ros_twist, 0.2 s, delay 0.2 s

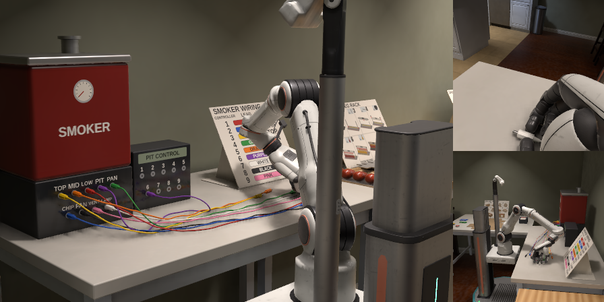R 443 -415 -2, -1 -46 -89, -100 0 1, 1, tips 25 50 154, 26 82 157, 8 62 105, -15 57 94, -30 55 85. Base. Camera -844 1197 522, 71 -68 -18, -69 -72 0

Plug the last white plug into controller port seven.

twist: {linear: {x: 0.000, y: 0.002, z: -0.004}, angular: {x: 0.00, y: 0.00, z: 0.00}}
gripper: {position: 0.000}
thumb: {thumb_x: 0.003, thumb_y: -0.005, thumb_z: -0.004}
index: {index_x: -0.001, index_y: 0.006, index_z: -0.008}
middle: {middle_x: 0.001, middle_y: -0.001, middle_z: -0.005}
ring: {ring_x: 0.006, ring_y: -0.001, ring_z: -0.005}
little: {little_x: 0.000, little_y: 0.000, little_z: 0.000}
cmd_vel: {linear: {x: 0.000, y: 0.000}, angular: {z: 0.00}}
